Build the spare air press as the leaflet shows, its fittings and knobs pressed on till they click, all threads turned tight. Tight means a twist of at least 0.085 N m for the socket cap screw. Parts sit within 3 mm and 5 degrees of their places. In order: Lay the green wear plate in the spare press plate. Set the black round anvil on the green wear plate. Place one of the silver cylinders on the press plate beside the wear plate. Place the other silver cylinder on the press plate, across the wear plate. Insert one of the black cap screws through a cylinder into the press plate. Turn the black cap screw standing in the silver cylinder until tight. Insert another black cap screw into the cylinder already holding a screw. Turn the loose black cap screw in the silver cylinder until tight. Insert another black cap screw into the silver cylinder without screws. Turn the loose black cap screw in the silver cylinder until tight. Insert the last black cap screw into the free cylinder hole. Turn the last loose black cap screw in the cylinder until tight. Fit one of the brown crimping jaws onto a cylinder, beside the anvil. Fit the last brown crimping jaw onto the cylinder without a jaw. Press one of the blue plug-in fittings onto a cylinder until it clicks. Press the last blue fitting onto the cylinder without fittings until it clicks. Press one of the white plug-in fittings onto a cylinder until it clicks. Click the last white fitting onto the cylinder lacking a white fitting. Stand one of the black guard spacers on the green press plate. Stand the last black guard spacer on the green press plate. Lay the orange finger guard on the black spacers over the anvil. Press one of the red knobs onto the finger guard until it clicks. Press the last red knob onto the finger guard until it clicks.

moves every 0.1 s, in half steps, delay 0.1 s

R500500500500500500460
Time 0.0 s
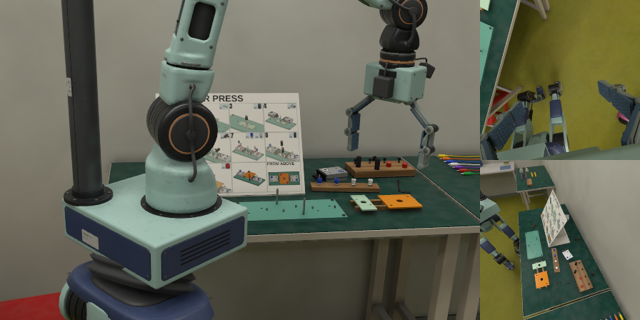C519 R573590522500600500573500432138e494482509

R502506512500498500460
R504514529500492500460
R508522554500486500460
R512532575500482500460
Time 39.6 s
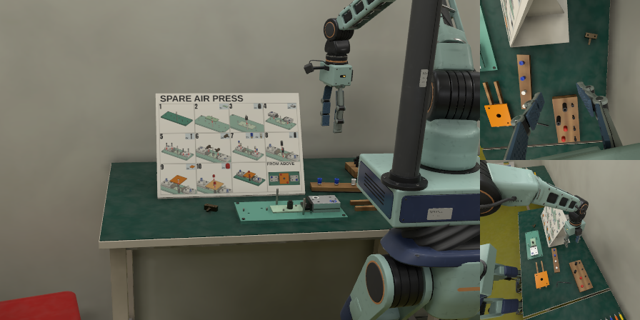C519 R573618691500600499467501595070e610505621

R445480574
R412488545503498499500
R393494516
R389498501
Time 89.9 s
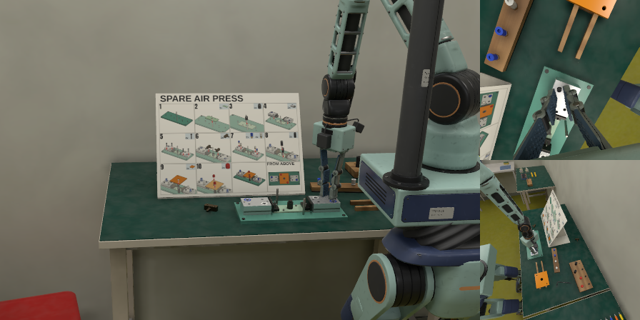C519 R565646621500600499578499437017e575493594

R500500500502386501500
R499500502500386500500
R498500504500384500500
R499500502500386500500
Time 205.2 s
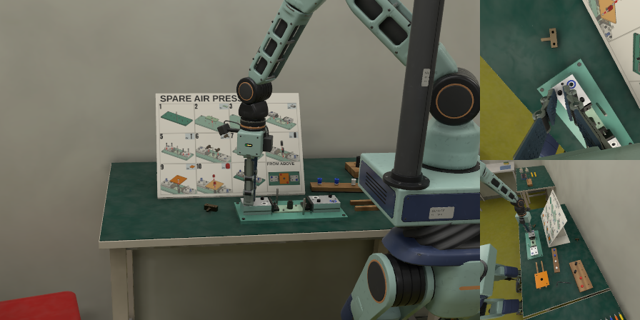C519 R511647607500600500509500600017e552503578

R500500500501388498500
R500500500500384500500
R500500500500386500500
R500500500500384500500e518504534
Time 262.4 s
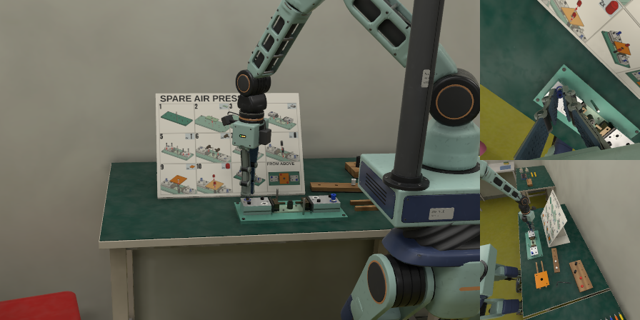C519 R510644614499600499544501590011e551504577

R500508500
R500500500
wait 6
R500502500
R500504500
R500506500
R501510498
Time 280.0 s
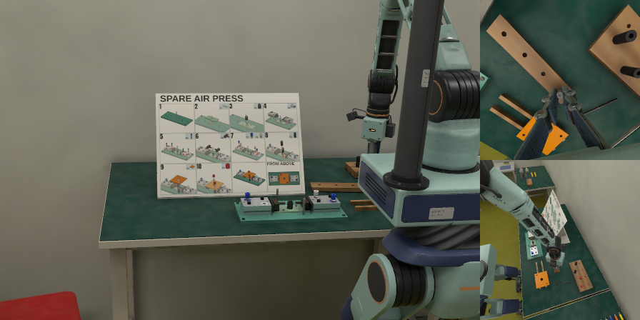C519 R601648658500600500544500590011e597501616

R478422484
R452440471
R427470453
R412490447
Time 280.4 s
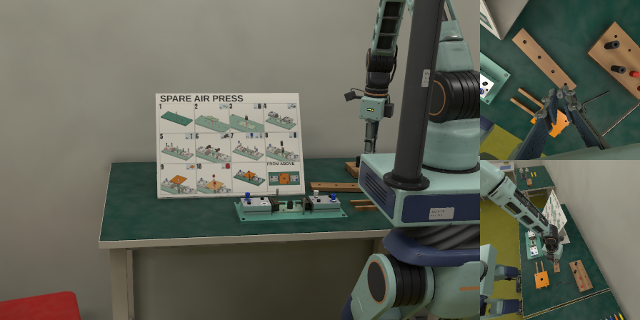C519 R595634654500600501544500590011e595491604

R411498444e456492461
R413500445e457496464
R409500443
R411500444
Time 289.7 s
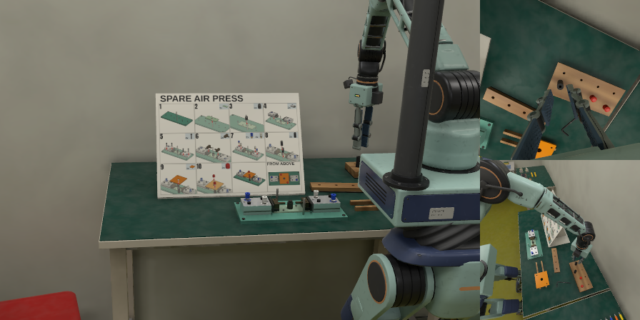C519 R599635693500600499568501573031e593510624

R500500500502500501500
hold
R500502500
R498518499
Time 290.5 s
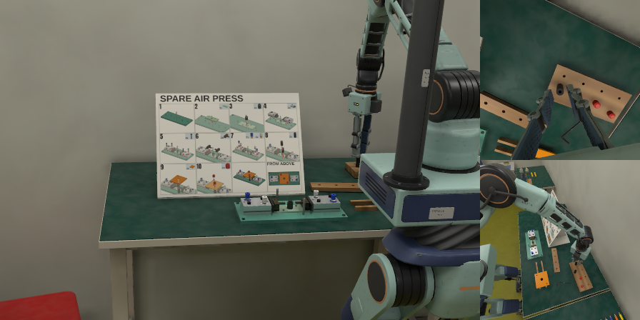C519 R598642693500600500568500573031e593514626

hold
hold
R500500500500500500470
hold
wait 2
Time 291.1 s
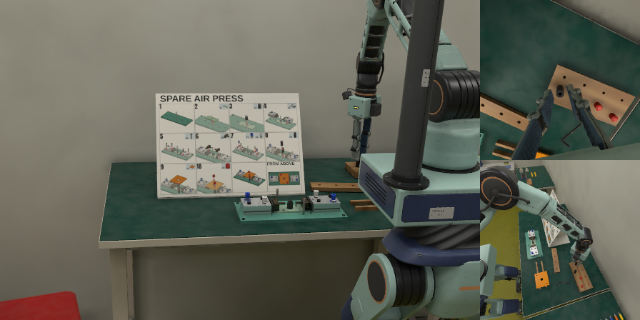C519 R598643693500600500568500573031e593515627

hold
hold
hold
hold
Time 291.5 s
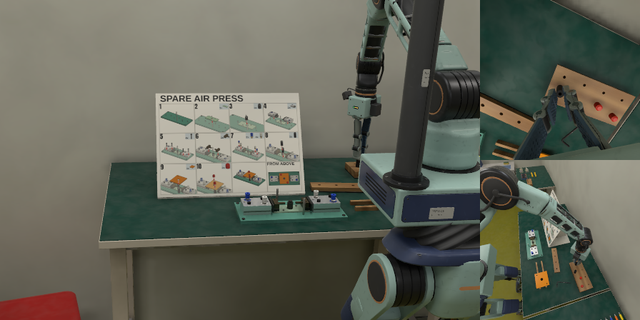C519 R598643693500600500568500573015e593515627

hold
hold
hold
hold
R500478500
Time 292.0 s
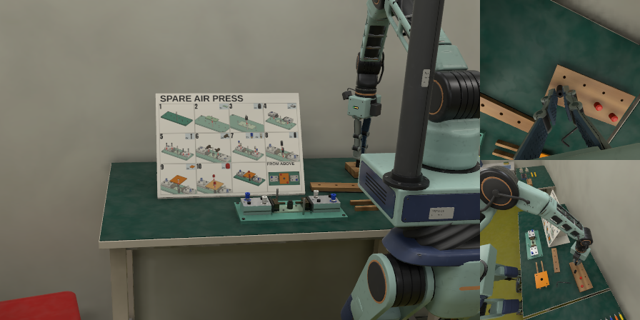C519 R598643693500600500568500573014e593515627

R499456497
R488438482500506500500
R472438464500512500500
R453458443500518500500e466454446
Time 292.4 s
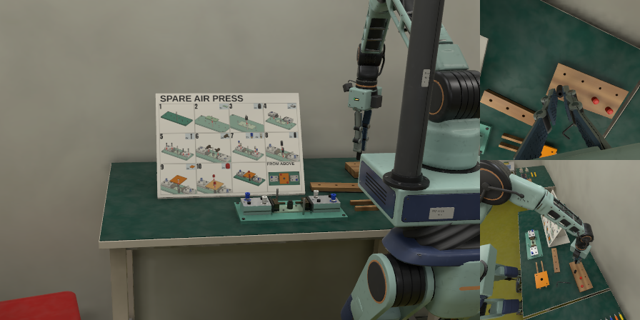C519 R597635692500600500570500572014e593509623

R441484425498524499500
R434498420498528499500
R433500417498528499500
R434500415497528501500
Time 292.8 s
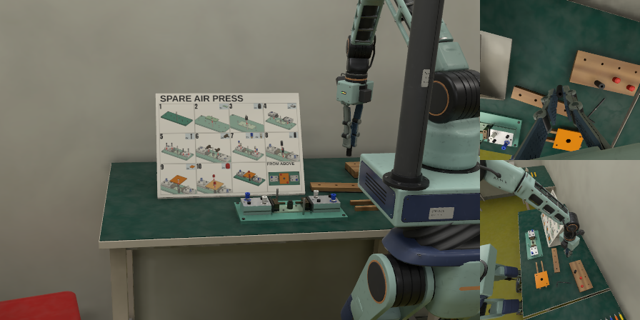C519 R585629677500600501581499559014e585500611

R437498419497526501500
R435498418497526501500
R434500420498526499500
R434500420500528500500
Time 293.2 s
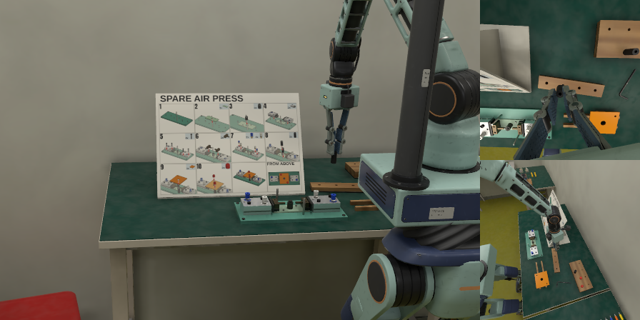C519 R571629659500600500591500541014e578494599

R433500417500528500500e470486439
R433498419497526501500e469490441
R427498423497526501500
R423498430498528499500
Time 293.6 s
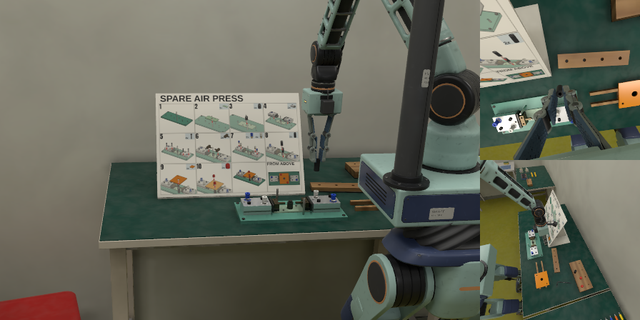C519 R557629641500600500598500521014e572491586

R420500437498528499500
R415502444499526502500
R419502455499524502500
R444514469499518502500
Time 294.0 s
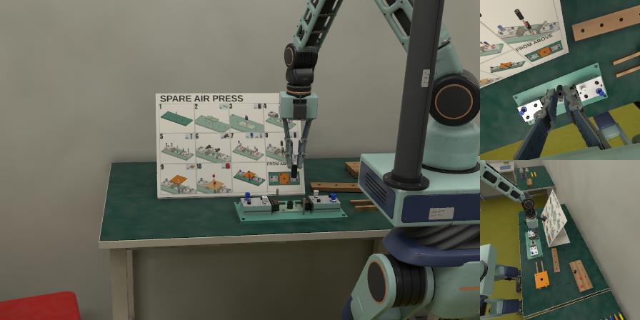C519 R539629627501600500600499500014e564492575

R470526485499508502500
R489520495
R496506498500502500500
hold
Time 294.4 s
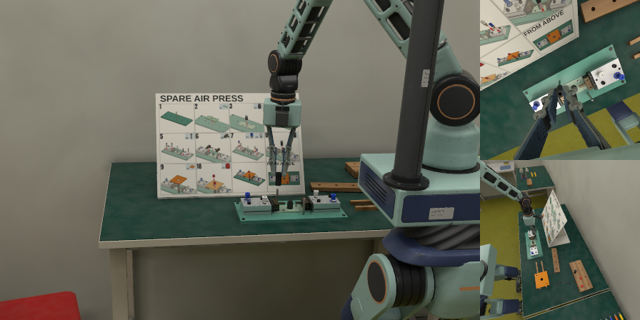C519 R530633622500600500600500492014e559495573

hold
hold
R501502503
R499506502
R499508502
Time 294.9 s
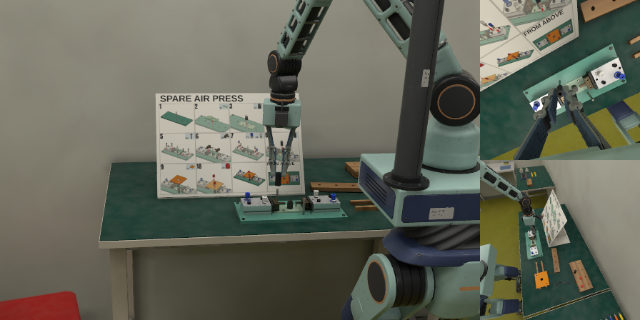C519 R530633622501600500600499491014e559496573

R500510500
R500510500
R500510500
R500510500
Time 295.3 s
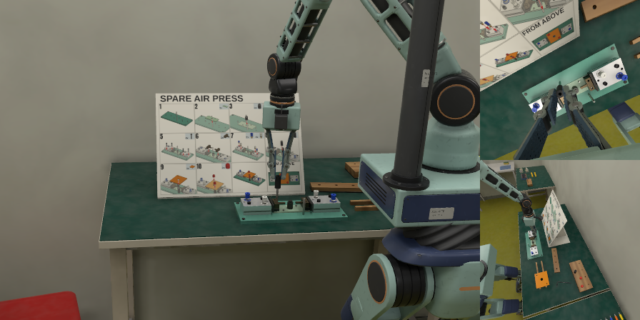C519 R530635622501600500600499491014e558497574

R500510500
R500512500
R500512500
R500510500
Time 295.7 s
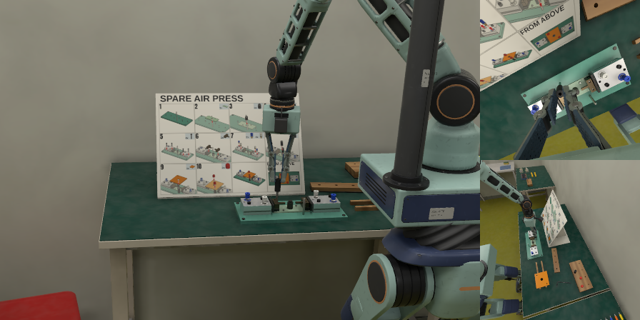C519 R530637622501600500600499491014e557498575

R500510500
R500510500
R500510500
R500510500
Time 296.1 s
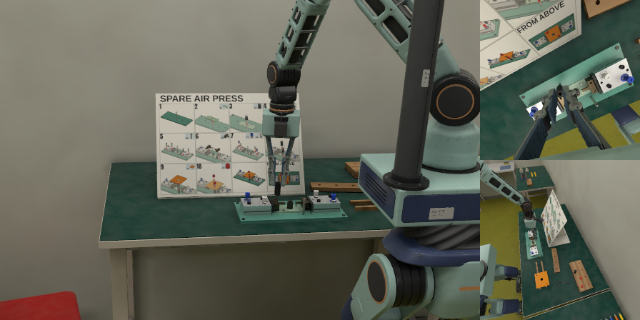C519 R530640622501600500600499491014e556499576

R500510500
R500510500
R500512500
R500510500
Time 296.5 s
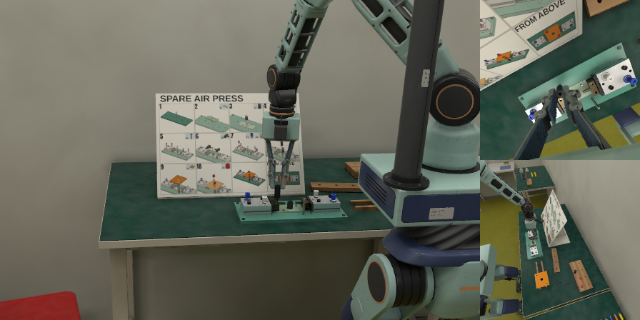C519 R530642622501600500600499491014e555500577

R500510500
R500510500
R499510502
R500510500
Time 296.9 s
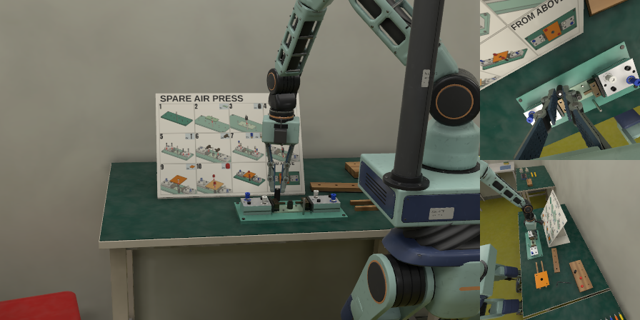C519 R530644622501600500600499491014e554502578

R500512500
R500512500
R500510500
hold
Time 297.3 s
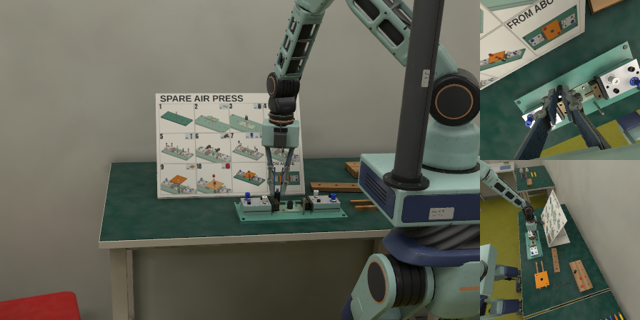C519 R530647622501600500600499491014e553503579

R500500500
hold
hold
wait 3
R500500500500500500511
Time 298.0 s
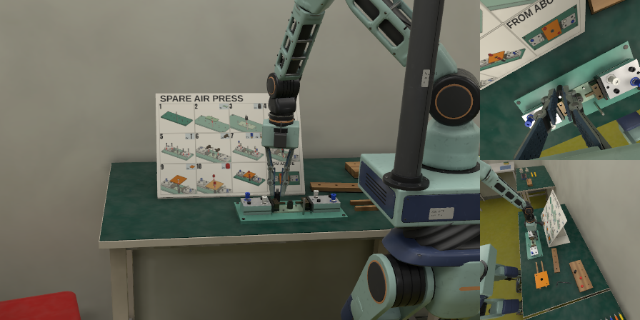C519 R531647622501600500600499491014e553503579

hold
hold
hold
hold
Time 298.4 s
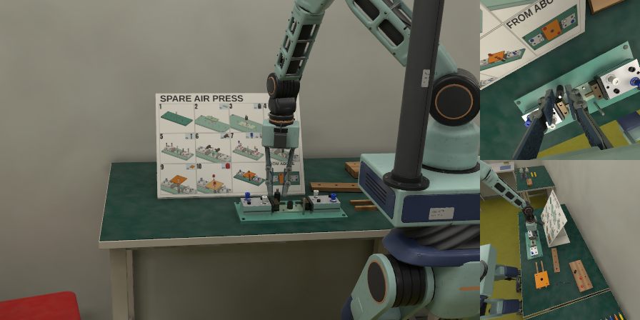C519 R531647622501600500600499491025e553503579

R500486500
R502466501
R519452511
R546450529500500500505
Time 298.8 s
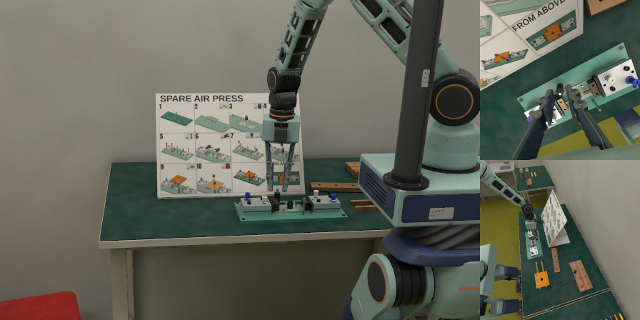C519 R531642623501600500600499492025e554501578

R572460544
R586476552
R590488554
R591490557
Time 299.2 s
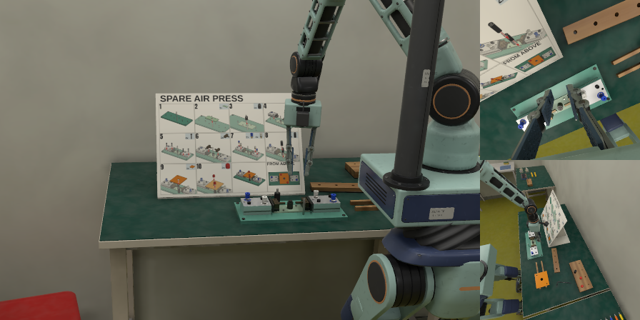C519 R547634632500600500600500492030e564494581

R590490558
R588490559
R587492566
R586494568e526508542
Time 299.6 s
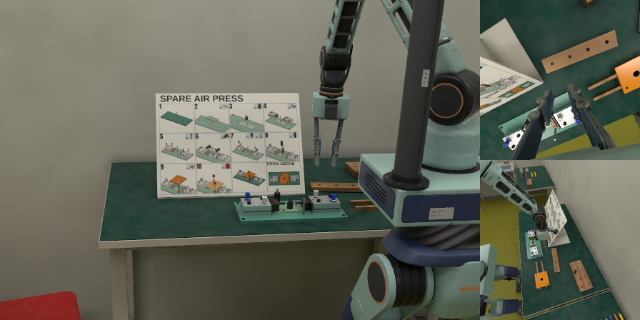C519 R567632645500600499600500492030e573493590

R583498570e522514544
R578498573503500499500e525516548
R577500574e526520550
R576500576e527524553
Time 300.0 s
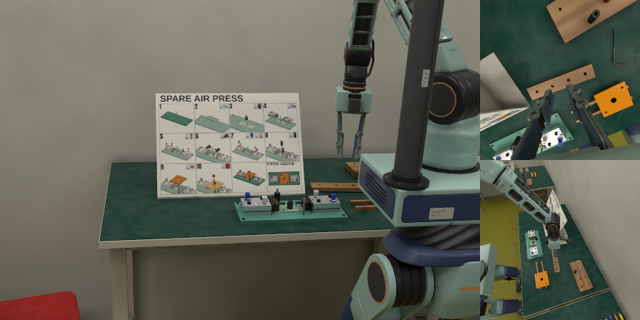C519 R585631661500600500600500492030e579495601

R576500576e529528554
R577500579e532530553
R574500575e533534551
R573500573e534534547
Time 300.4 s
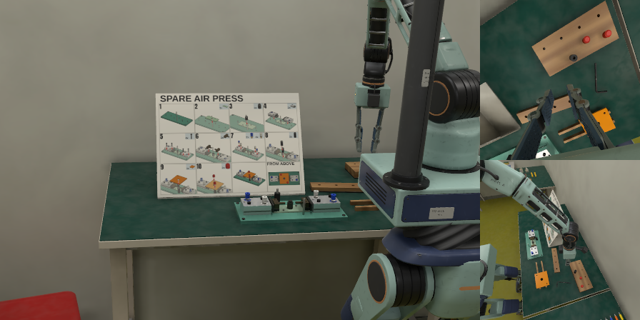C519 R601631678500600500600500492030e586501613

R556508557e528532540
R535522535e517528531
R515522515
R504510506
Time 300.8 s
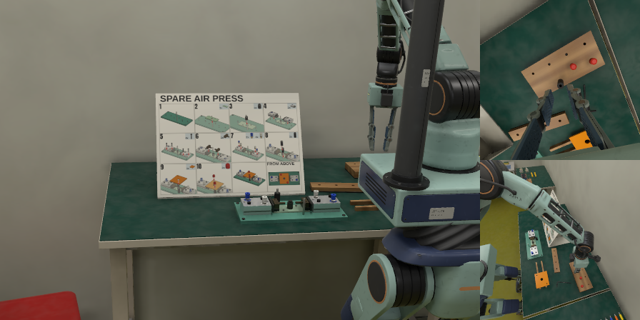C519 R612635688500600499600500492030e592509622

hold
R498500499
hold
R498512499
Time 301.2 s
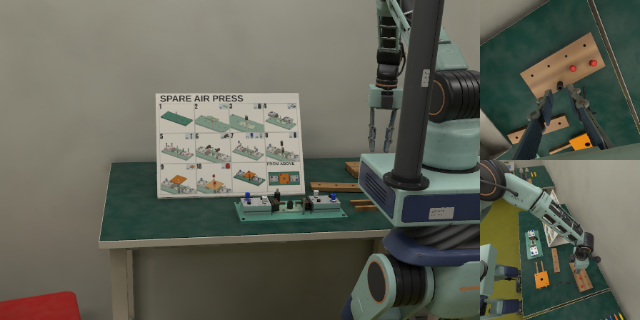C519 R612635689500600500600500492030e592510623

R500528500
R500538500
R502536501
R502524501
